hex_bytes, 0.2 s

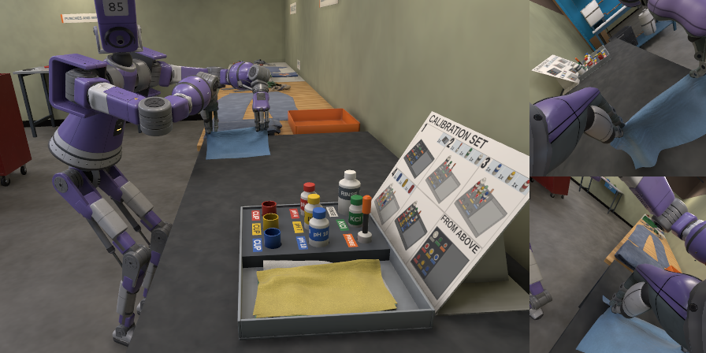R -232 381 1520, 0 100 0, -7 0 100, 0, tips 14 44 124, 22 49 125, 7 54 127, -13 47 121. L -35 383 1547, 0 100 0, -8 0 100, 0, tips 13 -43 124, 22 -51 126, 4 -53 124, -13 -47 122. Base. Camera 480, -1 36 93, 100 3 0

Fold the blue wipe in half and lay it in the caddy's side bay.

7FB7FD73F800800800FFF8008008008008008008008008008008008007F67E5746800800800FFF800800800800800800800800800800800800800800800
